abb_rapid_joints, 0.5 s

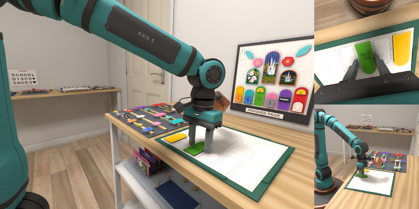R joints 59 -2 117 0 65 -24, 342 -461 16, 0 0 -100, 58 82 0, 48. Base. Camera -111 -457 249, 93 29 -23, 30 -96 1
MoveAbsJ [58.7,-2.3,117.3,0.4,64.9,-23.7], vmax, fine, tool0;
g_MoveTo 48.1;
Set_base [0.0,0.0,0.0];

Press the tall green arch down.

MoveAbsJ [58.6,-2.8,116.7,0.0,65.7,-23.4], vmax, fine, tool0;
g_MoveTo 16.1;
Set_base [0.0,-0.3,0.0];
